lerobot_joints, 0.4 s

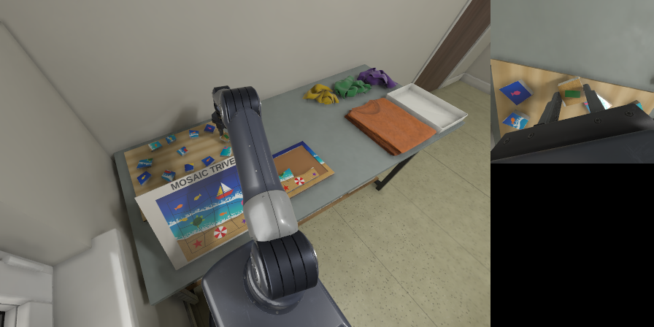R joints 14 76 38 0 65 47, 686 -154 854, 1 0 -100, -87 -49 -1, 45. Torso joints 572. Base. Head -29 53. Camera 8 117 1590, 53 -29 -80, -48 -88 0
{"j1.pos": 13.9, "j2.pos": 76.4, "j3.pos": 37.6, "j4.pos": 0.0, "j5.pos": 65.5, "j6.pos": 46.9, "grip.pos": 41, "t1.pos": 572.3, "forward.pos": 0.0, "left.pos": 0.0, "turn_left.pos": 0.0, "pan.pos": -28.8, "tilt.pos": 52.8}

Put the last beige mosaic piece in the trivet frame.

{"j1.pos": 22.9, "j2.pos": 66.4, "j3.pos": 57.9, "j4.pos": 0.5, "j5.pos": 55.5, "j6.pos": 45.9, "grip.pos": 35, "t1.pos": 572.2, "forward.pos": 0.2, "left.pos": 0.2, "turn_left.pos": 0.0, "pan.pos": -28.8, "tilt.pos": 52.7}
